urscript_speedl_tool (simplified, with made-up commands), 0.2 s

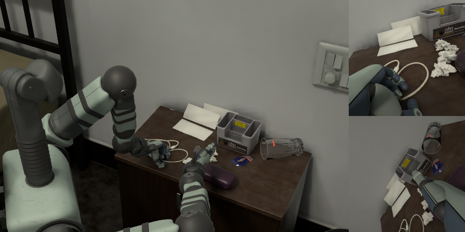R 54 1029 1193, -44 -7 90, 78 47 41, 25, tips 46 87 63, 22 121 81, 4 129 86, -15 122 82. L -23 1171 1261, 55 82 -18, -31 -1 -95, 10, tips 14 -24 90, 15 -56 91, 5 -36 62, -8 -34 55. Camera 1171, 0 61 79, 100 0 0

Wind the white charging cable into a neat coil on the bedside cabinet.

right: speedl(in_tool([0.000, 0.000, 0.000, 0.00, 0.00, 0.00]), a=5)
right: rq_move(177)
right: set_thumb([0.000, 0.000, 0.000])
right: set_index([0.000, 0.000, 0.000])
right: set_middle([0.000, 0.000, 0.000])
right: set_ring([0.000, 0.000, 0.000])
left: speedl(in_tool([-0.012, 0.003, 0.015, 0.00, 0.00, 0.00]), a=5)
left: rq_move(225)
left: set_thumb([0.000, 0.000, 0.000])
left: set_index([0.000, 0.000, 0.000])
left: set_middle([0.000, 0.000, 0.000])
left: set_ring([0.000, 0.000, 0.000])
